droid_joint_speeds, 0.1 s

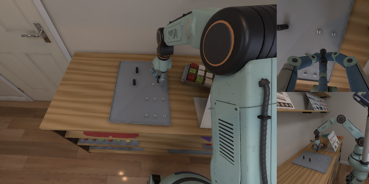R joints -19 37 87 -2 51 125, 535 184 130, 1 0 -100, -25 -97 -1, 11, tips 0 -12 145, 12 7 146, -12 7 146. Torso joints 318. Base. Camera 39 221 698, 55 9 -83, 16 -99 0

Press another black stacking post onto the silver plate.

[0.42, 0.03, -0.10, 0.03, 0.06, 0.19, 0.76, 0.000, 0.000, 0.000, 0.000, 0.000, 0.000, 0.000, 0.000, 0.000, 0.000, 0.000, 0.000, 0.00]
